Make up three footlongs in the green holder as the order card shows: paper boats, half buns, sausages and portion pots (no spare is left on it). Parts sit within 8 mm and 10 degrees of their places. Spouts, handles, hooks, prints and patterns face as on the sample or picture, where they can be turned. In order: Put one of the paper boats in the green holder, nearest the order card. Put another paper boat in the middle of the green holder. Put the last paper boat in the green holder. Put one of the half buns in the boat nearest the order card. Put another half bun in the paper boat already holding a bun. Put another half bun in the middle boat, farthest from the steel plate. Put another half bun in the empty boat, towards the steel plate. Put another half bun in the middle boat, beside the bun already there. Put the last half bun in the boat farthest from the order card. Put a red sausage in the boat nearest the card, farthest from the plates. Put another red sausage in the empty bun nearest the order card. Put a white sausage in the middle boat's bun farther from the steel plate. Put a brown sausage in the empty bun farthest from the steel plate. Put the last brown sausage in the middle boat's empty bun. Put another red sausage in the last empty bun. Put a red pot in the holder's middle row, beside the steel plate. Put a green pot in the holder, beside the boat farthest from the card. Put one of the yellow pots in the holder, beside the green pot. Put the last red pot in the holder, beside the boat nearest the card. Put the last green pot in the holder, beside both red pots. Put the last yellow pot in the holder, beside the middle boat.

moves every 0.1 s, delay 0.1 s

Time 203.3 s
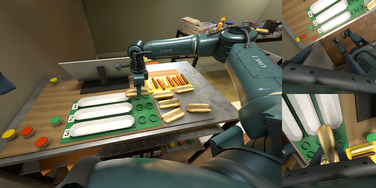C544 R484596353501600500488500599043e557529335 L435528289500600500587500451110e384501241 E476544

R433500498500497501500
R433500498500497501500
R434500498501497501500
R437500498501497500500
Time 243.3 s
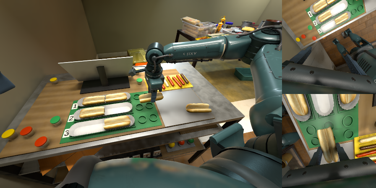C544 R505595343501600500480500598044e575527331 L435527289500600500587500451110e384500241 E476544

R440500492e444495513
R441499493
R446500493
R454501494
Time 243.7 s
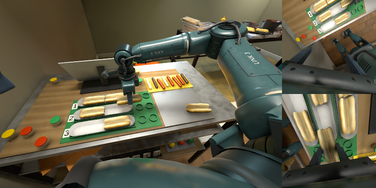C544 R479595339501600499480501598044e551527335 L435527289500600500587500451110e384500241 E476544

R470503496
R484506498
R494510500
R499512501
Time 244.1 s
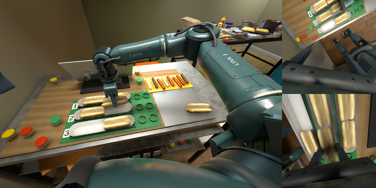C544 R467597337500600499480501598044e542529335 L435527289500600500587500451110e384500241 E476544

R501509501
R501505500
hold
R500501500
